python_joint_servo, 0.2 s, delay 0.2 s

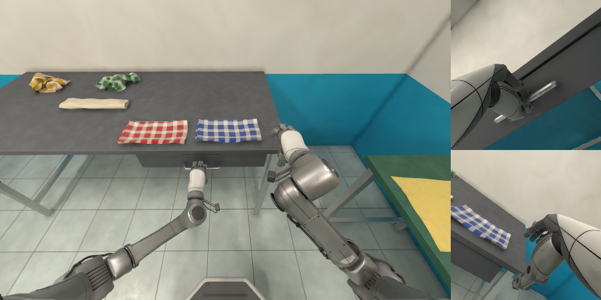R joints 11 24 -34 138 -19 -81 42, 548 -177 931, 50 1 -87, 87 2 50, 89, tips 10 -2 134, 25 103 135, 7 103 135, -12 104 132. L joints 13 21 -51 75 -91 -52 124, 628 101 712, 85 0 -53, -53 -1 -85, 0, tips 18 -44 133, 26 -56 136, 8 -52 134, -12 -58 131. Torso joints 691. Base. Head 0 48. Camera 135 0 1387, 67 0 -75, 0 -100 0
right.servo_j([0.188, 0.420, -0.599, 2.412, -0.324, -1.417, 0.740])
right.gripper.move(0.089)
right.move_thumb(0.010, -0.002, 0.134)
right.move_index(0.025, 0.103, 0.135)
right.move_middle(0.007, 0.103, 0.135)
right.move_ring(-0.012, 0.104, 0.132)
left.servo_j([0.221, 0.368, -0.889, 1.314, -1.596, -0.900, 2.156])
left.gripper.move(0.000)
left.move_thumb(0.018, -0.044, 0.133)
left.move_index(0.026, -0.056, 0.136)
left.move_middle(0.008, -0.052, 0.134)
left.move_ring(-0.012, -0.058, 0.131)
torso.move(0.691)
base.move(0.000, 0.000, 0.000)
head.move(0.001, 0.838)

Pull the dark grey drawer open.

right.servo_j([0.186, 0.420, -0.600, 2.414, -0.326, -1.417, 0.740])
right.move_middle(0.006, 0.103, 0.135)
left.servo_j([0.152, 0.383, -0.895, 1.409, -1.585, -0.910, 2.092])
left.move_thumb(0.021, -0.078, 0.114)
left.move_index(0.019, -0.031, 0.123)
left.move_middle(0.006, -0.043, 0.128)
left.move_ring(-0.012, -0.053, 0.128)
head.move(-0.001, 0.837)
